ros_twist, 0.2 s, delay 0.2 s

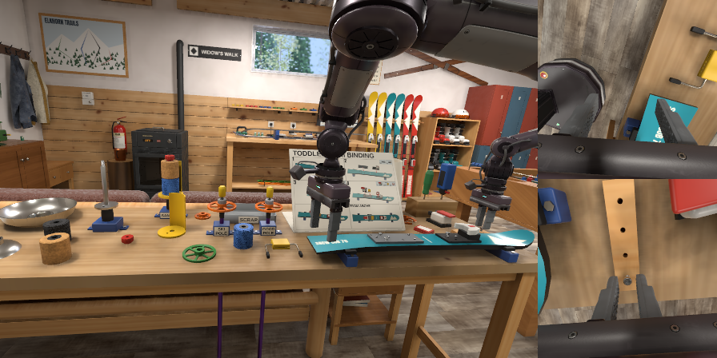R 421 -407 39, 0 1 -100, 94 -34 0, 20. L 449 325 124, 0 0 -100, 99 -13 0, 68. Base. Camera -4 725 385, 85 -46 -24, -46 -88 6

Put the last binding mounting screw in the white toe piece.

right_twist: {linear: {x: -0.001, y: 0.003, z: 0.001}, angular: {x: 0.00, y: 0.00, z: 0.00}}
right_gripper: {position: 0.000}
left_twist: {linear: {x: 0.000, y: 0.000, z: 0.000}, angular: {x: 0.00, y: 0.00, z: 0.00}}
left_gripper: {position: 0.068}
cmd_vel: {linear: {x: 0.000, y: 0.000}, angular: {z: 0.00}}
